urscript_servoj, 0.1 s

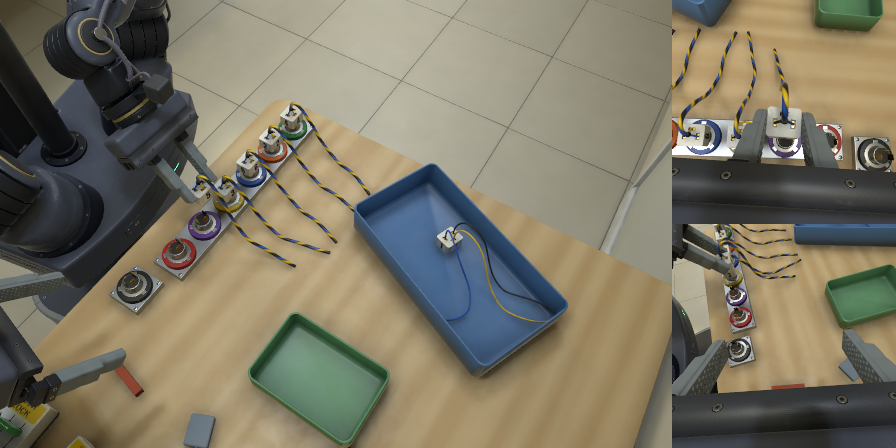R joints 19 5 -16 77 32 97 80, 405 -355 204, 29 69 -66, 91 -41 -2, 110. L joints -30 30 41 100 -64 67 79, 389 -110 121, 59 -15 -79, -23 -97 0, 31. Torso joints 286. Camera 731 -457 741, -19 49 -85, 93 36 0
servoj([0.3324, 0.0793, -0.2849, 1.3471, 0.5648, 1.6972, 1.4032]) # right
rq_move(0) # right
servoj([-0.5151, 0.5159, 0.7212, 1.7507, -1.1126, 1.1627, 1.3733]) # left
rq_move(182) # left
set_torso([0.286])

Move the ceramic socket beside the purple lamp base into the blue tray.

servoj([0.3326, 0.0801, -0.2850, 1.3427, 0.5653, 1.7005, 1.4056]) # right
servoj([-0.4695, 0.4715, 0.7652, 1.6307, -1.0389, 1.2158, 1.1804]) # left
rq_move(255) # left
set_torso([0.285])
